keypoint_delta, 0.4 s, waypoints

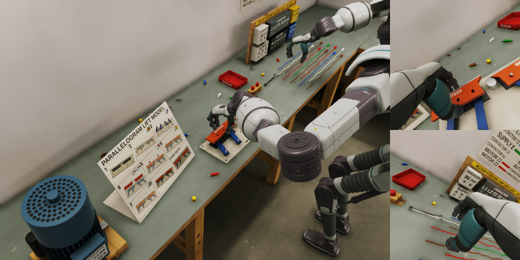R 604 931 1689, -1 100 0, -62 0 78, 64, tips 21 16 153, 34 100 155, 9 100 154. L 128 1002 1135, 1 100 0, 77 -1 -64, 44, tips 21 -23 153, 34 -88 155, 9 -89 154. Base. Camera 1085, 0 67 74, 100 0 0

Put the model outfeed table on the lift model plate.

R500500500497500504503500497t500501500i500500500m500500500 L503512502485501507508501487t502478496i499512498m500509497 B500500500
